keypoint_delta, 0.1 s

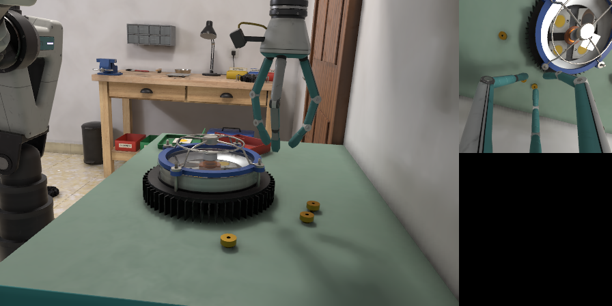R 93 159 627, 1 100 0, 30 -1 95, 38, tips 0 -25 199, 22 13 199, -22 13 199. Base. Camera 294, 1 28 96, 100 -4 0

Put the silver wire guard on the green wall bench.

R437486540498501495498501504t500500500i500500500m500500500 B500500500
